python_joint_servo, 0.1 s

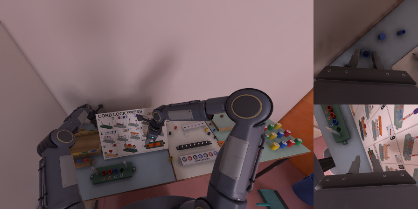R joints 0 31 25 107 -23 42 -37, 439 -31 160, 8 33 -94, 97 -26 -1, 32. L joints 17 72 16 34 -19 61 -55, 721 292 31, 24 -24 -94, -71 -71 0, 36. Torso joints 493. Base. Camera 58 -15 735, 76 -14 -64, -18 -98 0
right.servo_j([-0.002, 0.547, 0.439, 1.874, -0.402, 0.728, -0.652])
right.gripper.move(0.032)
left.servo_j([0.305, 1.249, 0.272, 0.586, -0.332, 1.071, -0.954])
left.gripper.move(0.036)
torso.move(0.493)
base.move(0.000, 0.000, 0.000)

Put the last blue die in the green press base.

left.servo_j([0.308, 1.259, 0.271, 0.580, -0.332, 1.065, -0.958])
